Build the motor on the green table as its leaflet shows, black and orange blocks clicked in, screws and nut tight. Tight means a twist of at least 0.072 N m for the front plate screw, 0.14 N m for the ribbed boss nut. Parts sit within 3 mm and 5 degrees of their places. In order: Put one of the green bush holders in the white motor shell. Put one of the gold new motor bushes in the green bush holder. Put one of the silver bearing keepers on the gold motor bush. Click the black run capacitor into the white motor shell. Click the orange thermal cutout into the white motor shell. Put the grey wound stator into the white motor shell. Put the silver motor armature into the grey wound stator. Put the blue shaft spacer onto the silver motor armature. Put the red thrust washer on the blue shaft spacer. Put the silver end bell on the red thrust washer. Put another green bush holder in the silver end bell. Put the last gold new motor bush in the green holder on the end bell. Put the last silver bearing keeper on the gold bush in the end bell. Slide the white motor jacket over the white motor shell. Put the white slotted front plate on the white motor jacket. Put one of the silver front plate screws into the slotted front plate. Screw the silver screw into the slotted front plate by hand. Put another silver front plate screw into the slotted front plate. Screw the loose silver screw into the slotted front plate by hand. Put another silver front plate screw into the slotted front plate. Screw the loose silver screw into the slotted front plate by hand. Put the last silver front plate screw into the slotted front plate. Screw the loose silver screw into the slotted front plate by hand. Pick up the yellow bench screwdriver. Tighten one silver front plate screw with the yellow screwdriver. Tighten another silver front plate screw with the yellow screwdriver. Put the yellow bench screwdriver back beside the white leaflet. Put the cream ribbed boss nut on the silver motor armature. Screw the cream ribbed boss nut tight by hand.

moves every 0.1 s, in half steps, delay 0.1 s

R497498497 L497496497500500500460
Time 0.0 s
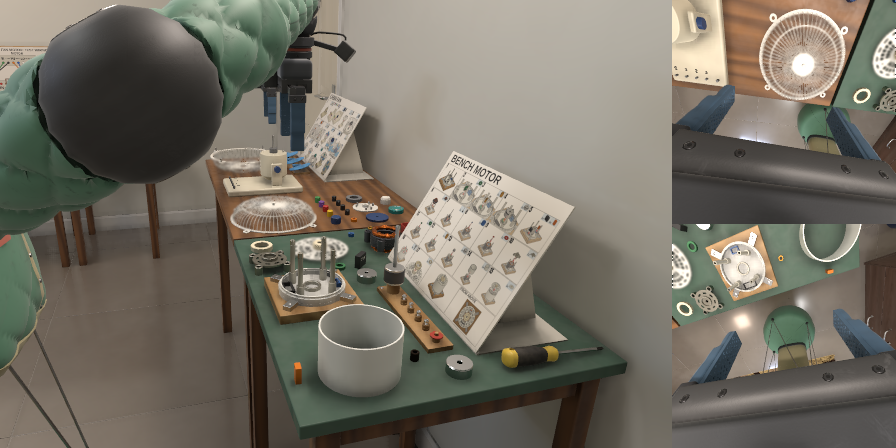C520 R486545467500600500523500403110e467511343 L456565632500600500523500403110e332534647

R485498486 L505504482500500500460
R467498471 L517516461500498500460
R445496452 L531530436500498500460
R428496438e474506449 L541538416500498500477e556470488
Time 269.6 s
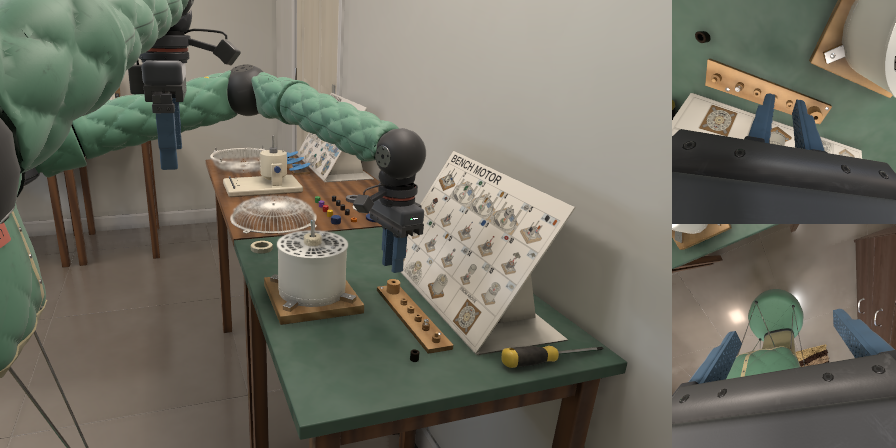C520 R447545434500600500523500403110e447515312 L534608479500600500448500586023e450538571

L536532468500460500500e531528441
L536532468500460497500e530526440
L536532468500460497500
L533528471499462498500
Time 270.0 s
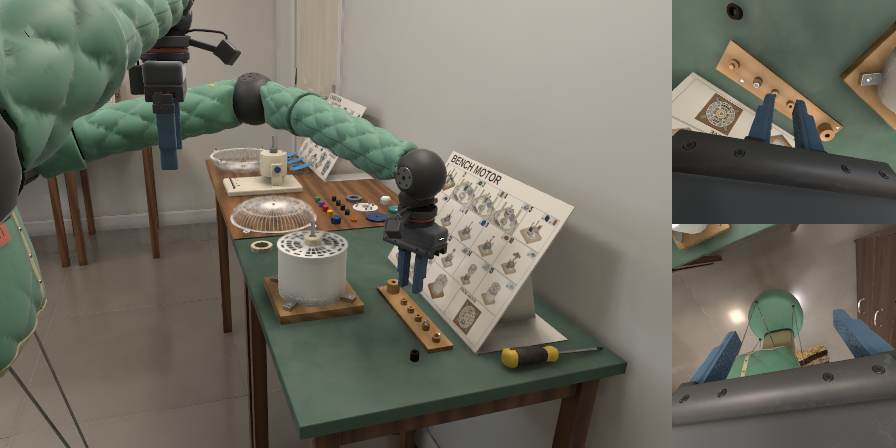C520 R447545434500600500523500403110e447514312 L542616472500600500426500567023e455541561

L527522476500468500500
L518514484500478500500
L509508492500488497500
L502502499
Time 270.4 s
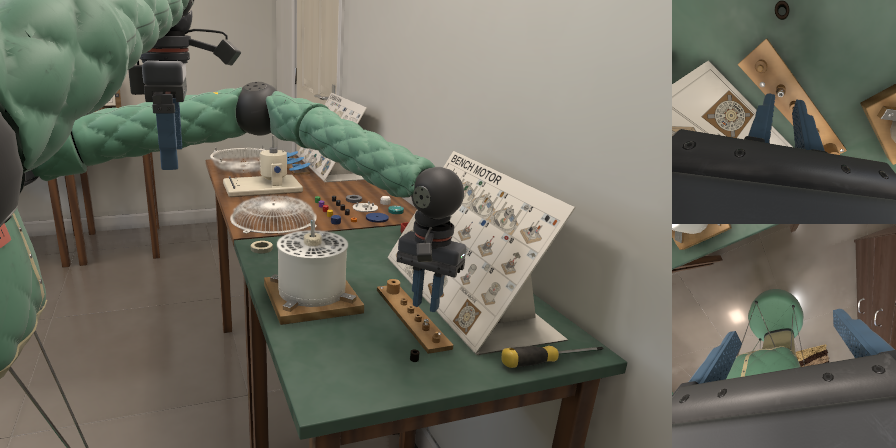C520 R447545434500600500523500403110e447514312 L548621468499600500414500551023e457544555

L499498498500498500500
hold
L497496500500500500500
L497500503
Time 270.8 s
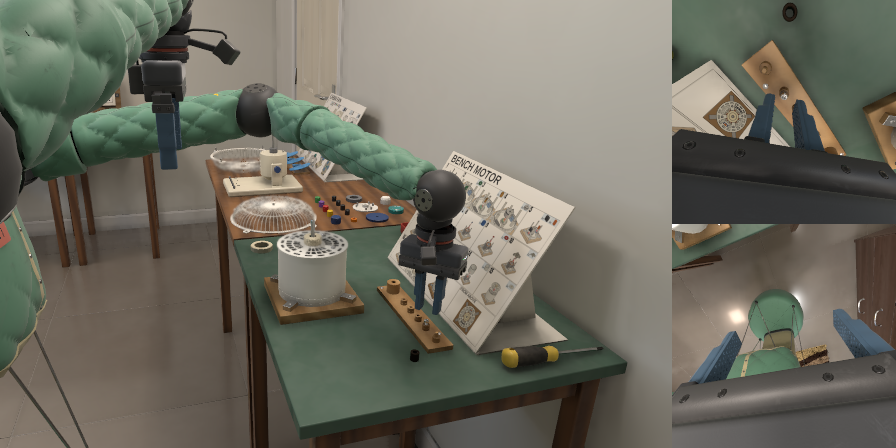C520 R447545434500600500523500403110e447514312 L548621467500600500413500550023e457545554

L498518504
L498536504e510528484
L498532501
L498512501
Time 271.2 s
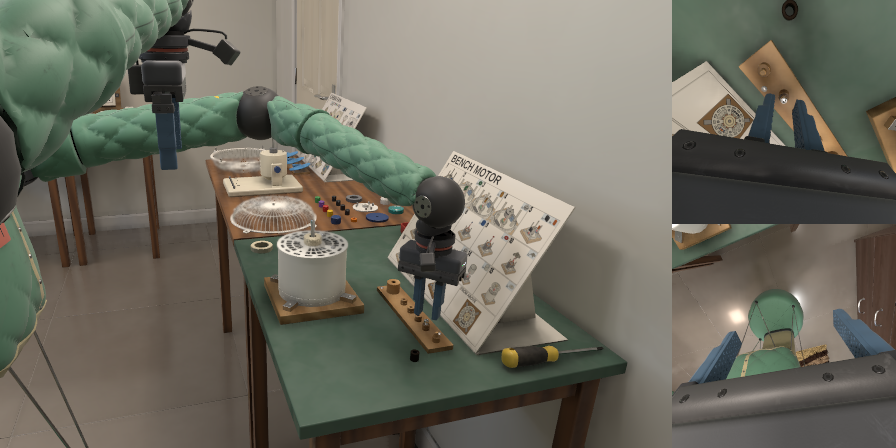C520 R447545434500600500523500403110e447515312 L548626467500600500413500550023e458547554

hold
L497498503
L496498501500500500477
hold
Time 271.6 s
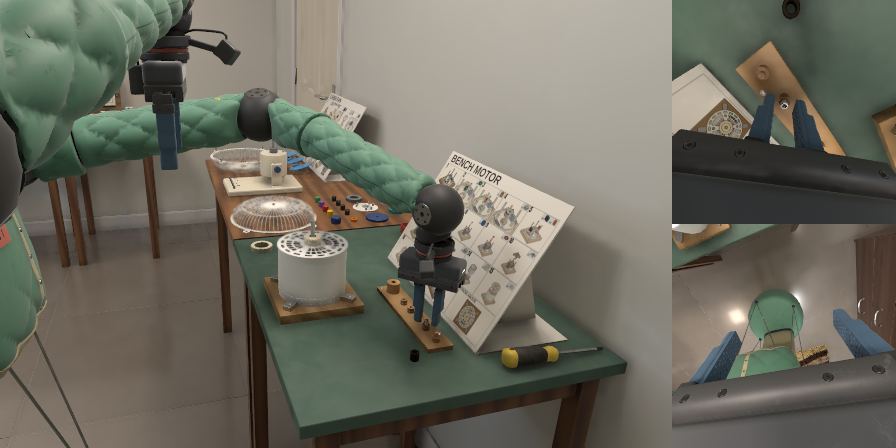C520 R447545434500600500523500403110e447514312 L548627467500600500413500550023e458547554

hold
L498496501
hold
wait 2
L498468501
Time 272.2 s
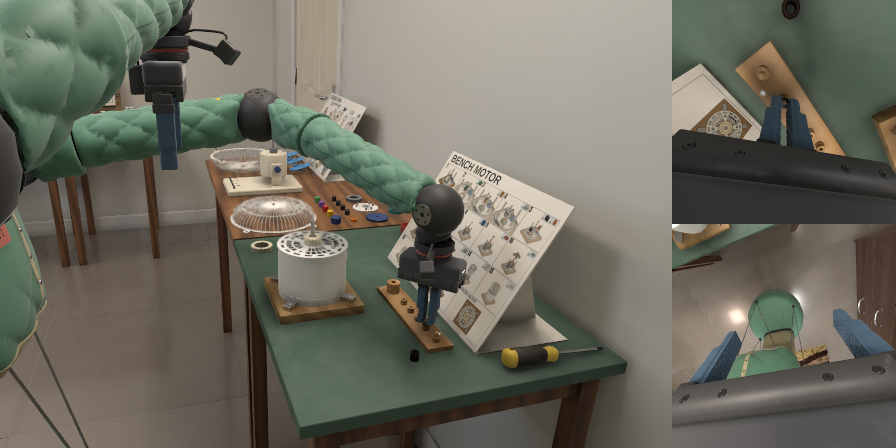C520 R447545434500600500523500403110e447514312 L548627467500600500413500550008e458547554

L497440503499498498500
L493430504499484498500e498474494
L484440506500468500500
L474450507500460500500
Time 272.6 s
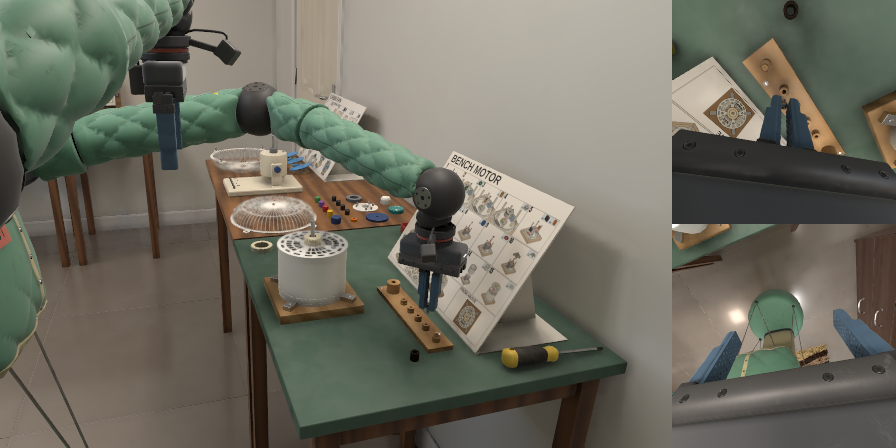C520 R447545434500600500523500403110e447514312 L547617468500600500410501543008e456540555

L465460512500460500500
L456468517498460501500e489478520
L452470518498460501500
L452472518500460500500
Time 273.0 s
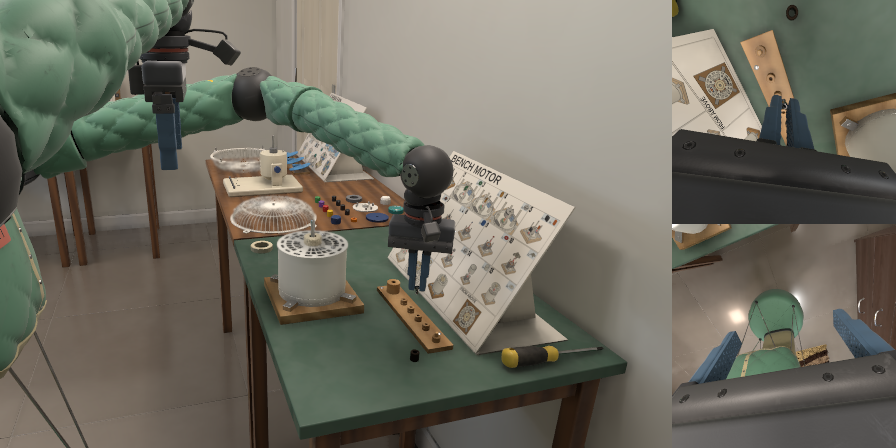C520 R447545434500600500523500403110e447514312 L540610470500600500401501516008e452533562

L452474518501460502500
L452474518501460502500e486480520
L452474518498460501500e484478522
L452474515498460501500e483480523
